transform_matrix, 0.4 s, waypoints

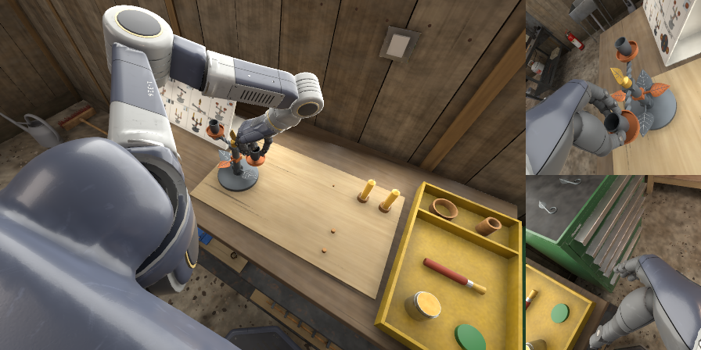R 288 -406 204, 51 47 -72, 33 -88 -34, 96, tips 15 -12 123, 21 106 124, 4 106 125, -13 107 122, -28 104 102. L 437 381 194, 0 0 -100, 43 -90 0, 22, tips 15 -28 124, 23 -65 125, 6 -66 125, -10 -43 56, -22 -42 51. Base. Head 41 51. Camera 90 50 689, 47 41 -78, 66 -75 0
right matrix: 0.797 0.330 0.506 0.288 0.066 -0.880 0.470 -0.406 0.600 -0.342 -0.723 0.204; gripper: 0.096; thumb: 0.015 -0.012 0.123; index: 0.021 0.106 0.124; middle: 0.004 0.106 0.125; ring: -0.013 0.107 0.122; little: -0.028 0.104 0.102
left matrix: 0.903 0.429 -0.001 0.437 0.429 -0.903 0.004 0.381 0.001 -0.004 -1.000 0.194; gripper: 0.022; thumb: 0.015 -0.028 0.124; index: 0.023 -0.065 0.125; middle: 0.006 -0.066 0.125; ring: -0.010 -0.043 0.056; little: -0.022 -0.042 0.051
base: 0.000 0.000 0.000
head: 0.716 0.898

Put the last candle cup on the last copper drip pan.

left matrix: 0.998 0.059 -0.001 0.437 0.059 -0.998 0.003 0.381 -0.001 -0.004 -1.000 0.193; gripper: 0.008; thumb: 0.015 -0.039 0.121; index: 0.023 -0.060 0.123; middle: 0.006 -0.060 0.123
head: 0.715 0.898
